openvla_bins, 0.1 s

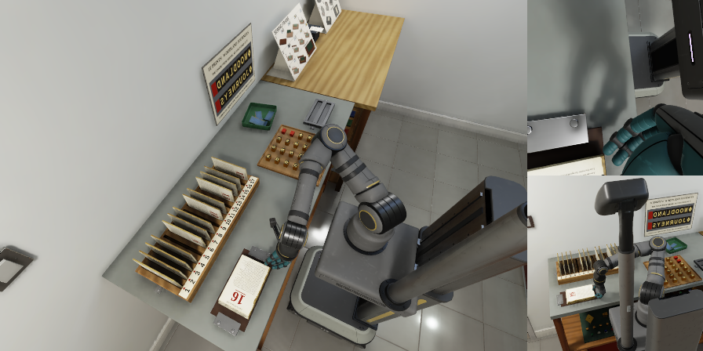R 24 290 816, -68 57 47, 71 34 62, 22, tips 13 22 104, 18 57 105, 3 56 105. Base. Camera 887, -4 -59 -81

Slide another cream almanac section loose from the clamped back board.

127 129 130 128 127 128 68 128 128 128 128 128 128 128 128 128 128 128 128
